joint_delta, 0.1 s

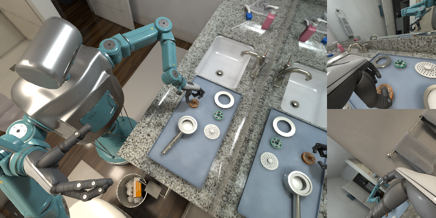R joints 89 28 -14 130 43 -96 128, 464 -141 554, 51 86 9, 86 -51 -2, 96, tips 15 -12 123, 21 106 124, 4 106 125. L joints 89 74 -95 128 31 -77 130, 511 350 62, 39 -22 -89, -56 -83 -4, 20, tips 17 -22 106, 17 -70 107, 6 -44 74. Torso joints 268. Base. Camera 620 -113 879, -26 36 -90, 84 54 -3

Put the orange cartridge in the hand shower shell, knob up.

L487482485486476483537499t500499500i500501500m500500500
